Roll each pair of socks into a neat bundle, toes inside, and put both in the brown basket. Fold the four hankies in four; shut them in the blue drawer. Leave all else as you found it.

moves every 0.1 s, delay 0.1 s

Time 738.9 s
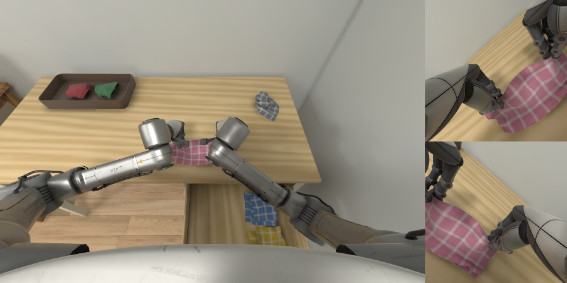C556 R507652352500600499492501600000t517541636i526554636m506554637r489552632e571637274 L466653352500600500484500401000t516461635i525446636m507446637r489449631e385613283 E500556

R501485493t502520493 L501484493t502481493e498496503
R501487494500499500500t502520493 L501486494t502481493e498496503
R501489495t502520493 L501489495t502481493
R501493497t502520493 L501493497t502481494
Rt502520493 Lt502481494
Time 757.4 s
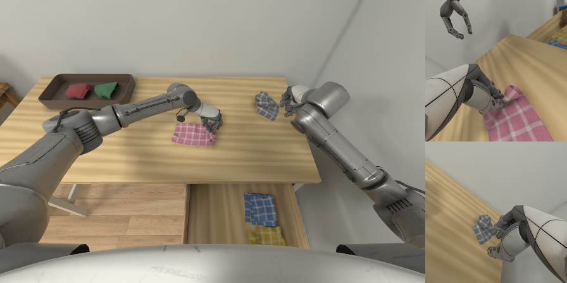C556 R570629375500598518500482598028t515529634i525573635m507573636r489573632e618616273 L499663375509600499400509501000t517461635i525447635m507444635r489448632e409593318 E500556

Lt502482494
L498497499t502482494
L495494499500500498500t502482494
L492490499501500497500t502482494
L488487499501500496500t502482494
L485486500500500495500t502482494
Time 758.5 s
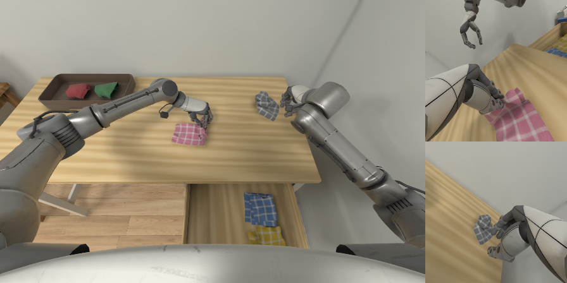C556 R570629375500598518500482598028t515529634i525573635m507573636r489573632e618616273 L488653376524597500403524501000t517461635i525447635m507444635r489448632e397593313 E500556

L480495501500501493500t502482494
L480496500500501493500t502482494
L480497500500501493500t502482494
L479499500499501493500t502482494e496504495
L480501501499501492500t502482494e499504496
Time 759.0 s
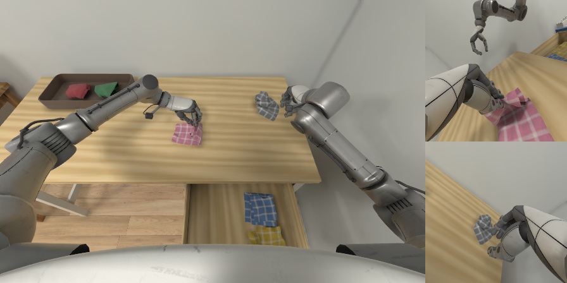C556 R570629375500598518500482598028t515529634i525573635m507573636r489573632e618616273 L477651377537593499407537503000t517461635i525447635m507444635r489448632e392596308 E500556

L481504501499501493500t502482494
L482507500499501493500t502482494
L482508500500502493500t502481494
L482510500500502494500t502481494
L483510501499501494500t502481493
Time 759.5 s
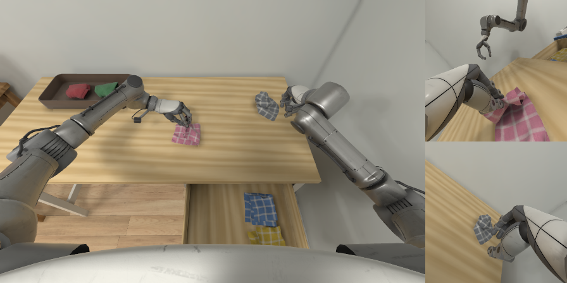C556 R570629375500598518500482598028t515529634i525573635m507573636r489573632e618616273 L468656378549587498413550505000t517461635i525447635m507444635r489449632e393600305 E500556

L484511501499501493500t502481493i497510496
L484512501500501493500t502481493
L485512500500501494500t502481494
L486513500499501494500t502481494
L488513500499501494500t502481494
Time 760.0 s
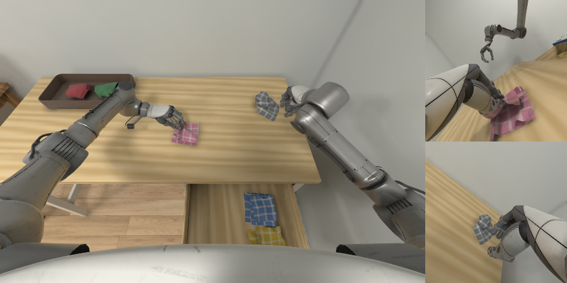C556 R570629375500598518500482598028t515529634i525573635m507573636r489573632e618616273 L460662378561579496421561506000t517461635i525447635m507444635r489449632e400603307 E500556

L492510500500501496500t502481494
L496505499500501498500t502481494
Lt502481494
L499498498500500500500t502481494
Lt502482494
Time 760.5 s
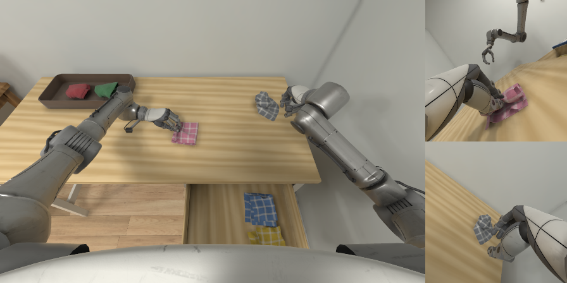C556 R570629375500598518500482598028t515529634i525573635m507573636r489573632e618616272 L457665379564576495424564507000t517460635i525447635m507444635r489449632e406602311 E500556

L500499498t502482494
Lt502482494
Lt502482494
Lt502482494
L499498498t502482494
L498499498500500501500t502482494
L497499498500500502500t502482494
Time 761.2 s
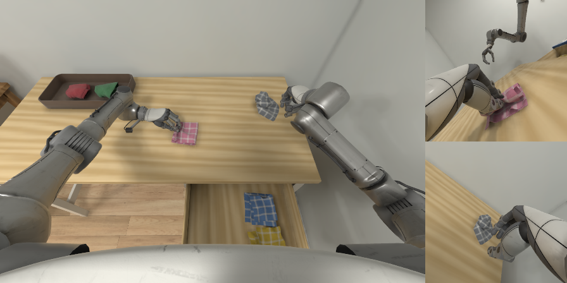C556 R570629375500598518500482598028t515529634i525573635m507573636r489573632e618616272 L457665379564577495424564506000t517460635i525447635m507444635r489449632e406602311 E500556

L496499497500500502500t502482494
L495500497500500502500t502482494
L495500497500500502500t502482494
Lt502482494
Lt502482494
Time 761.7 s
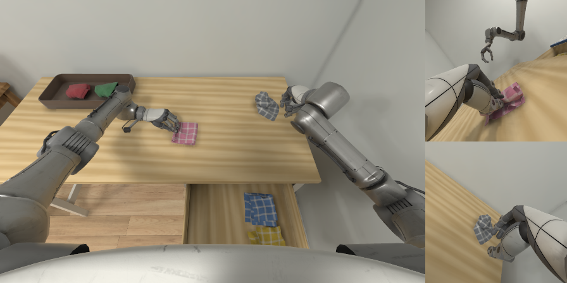C556 R570629375500598518500482598028t515529634i525573635m507573636r489573632e618616272 L455666378561579495421561506000t517460635i525447635m507444635r489449632e404602310 E500556

Lt502482494
Lt502482494
Lt502482494
Lt502482494
Lt502482494
L501498498t502482494
Lt502482494
L500498498t502482494
Lt502482494
Lt502482494
Lt502482494i498510496
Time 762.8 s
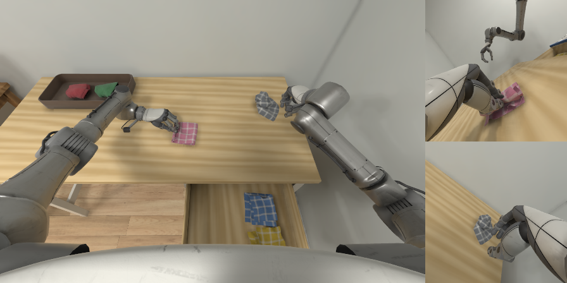C556 R570629375500598518500482598028t515529634i525573635m507573636r489573632e618616272 L455666378561579494421561506000t517460635i525447635m507444635r489449632e403602310 E500556

Lt501488496i499504499m500499500r500495500
Lt500501498i500491500m500490500r500484501
Lt499509499i500483501m500485501r500482500
Lt498512500i500482500m499486501r500489499
Li499487499r500492499
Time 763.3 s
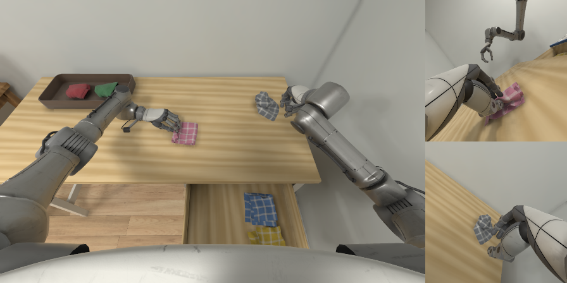C556 R570629375500598518500482598028t515529634i525573635m507573636r489573632e618616272 L455666378561579495421561506019t516467634i526433636m507431636r489432632e403602310 E500556

Lt499504500i499495499r500496500
Li500499500
hold
Li500501500m501501499
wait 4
L498499498500500502500
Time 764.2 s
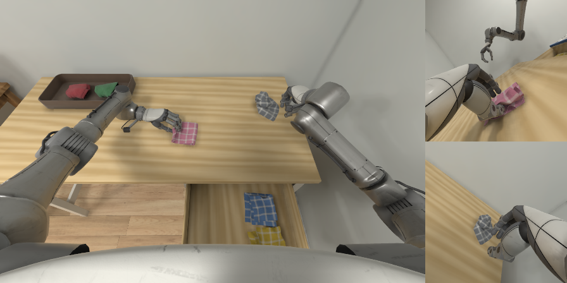C556 R570629375500598518500482598028t515529634i525573635m507573636r489573632e618616272 L455666378561579494421561506026t515471634i525428635m507429635r489428632e403602310 E500556

L495500498501500505500
L492500499501500507500
L489500500501500508500
L488500500501500507500
L488499499501500505500e494493503
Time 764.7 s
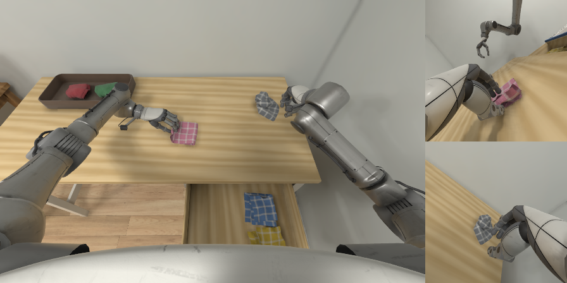C556 R570629375500598518500482598028t515529634i525573635m507573636r489573632e618616273 L450667379551586495415552507026t515471634i525428635m507429635r489428632e399601308 E500556

L488499499501500504500
L488499499500500504500
L488498499500500504500
L488496499501500503500
L489493499501500503500
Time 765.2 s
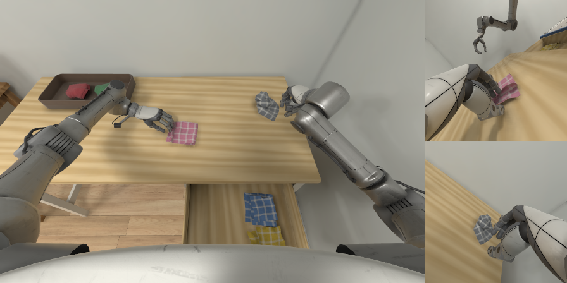C556 R570629375500598518500482598028t515529634i525573635m507573636r489573632e618616273 L443667379545589496411545508026t515471634i525428635m507429635r489428632e394598307 E500556

L491490499500500503500
L495488499500500504500
L499487499501500505500
L501486498501500506500
L502486498500500505500
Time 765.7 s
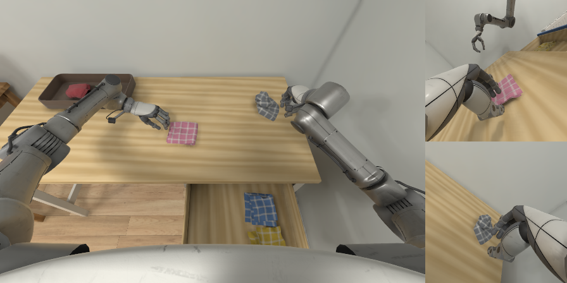C556 R570629375500598518500482598028t515529634i525573635m507573636r489573632e618616273 L440661379537593497408537508026t515471634i525428635m507429635r489428632e388595305 E500556

L503485498500500504500
L503486498501500504500e492490501
L503489498501500503500
L502491498500500502500
hold
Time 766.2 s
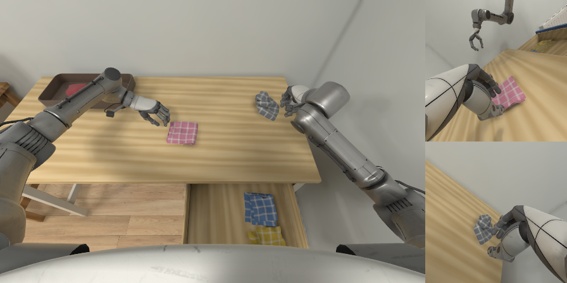C556 R570628375500598518500482598028t515529634i525573635m507573636r489573632e618616273 L442655379531595497405531508026t515471634i525428635m507429635r489428632e383590304 E500556

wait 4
L500499499
hold
hold
L505499499500500501500t499504500i500496500m500496500r500496500
L511499499501499502500t499505500i500494500m500494500r500494500
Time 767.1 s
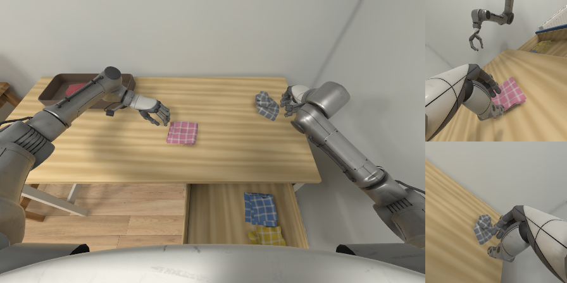C556 R570629375500598518500482598028t515529634i525573635m507573636r489573632e618616273 L442655379531595497405531508026t515471634i525428635m507429635r489428632e384590305 E500556

L517499498501499504500
L521499497500500505500
L524498498501500505500
L524499498501499505500
L524499497501499506500
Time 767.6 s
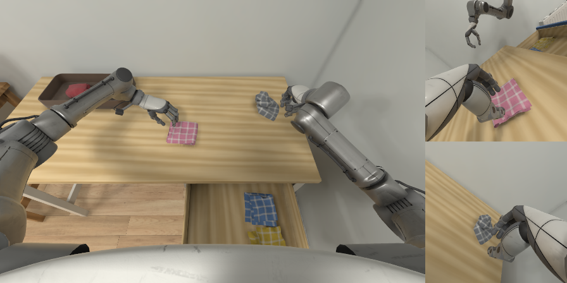C556 R570629375500598518500482598028t515529634i525573635m507573636r489573632e618616273 L452655378523597498403523508036t514476634i525423635m507423635r489422632e385590306 E500556

L524498497501500505500e509495509
L523499497501500505500
L522501497500500505500
L522503497500500504500
L522505497501499504500
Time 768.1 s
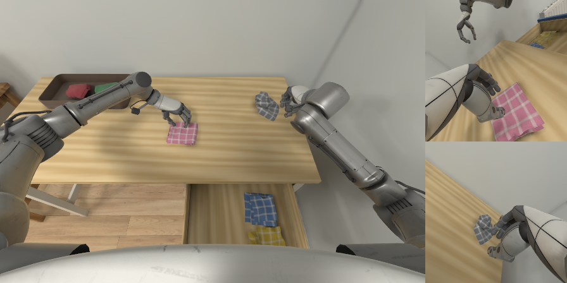C556 R570629375500598518500482598028t515529634i525573635m507573636r489573632e618616273 L464656378513599499401513507036t514476634i525423635m507423635r489422632e390589310 E500556

L521507497501499504500
L520509497501500504500
L517513498501500504500
L514515498501500504500
L508514498500500503500
